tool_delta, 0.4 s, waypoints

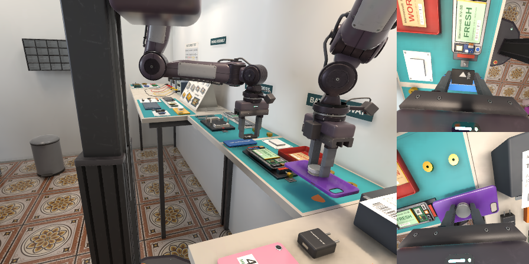R 289 246 487, 0 100 0, 12 0 -99, 34. L 189 263 783, 0 100 1, -95 0 -32, 53. Base. Camera 321, 1 31 95, 100 -2 0

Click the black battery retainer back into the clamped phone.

R500501500500500500488 L604503499500500500487 B500500500
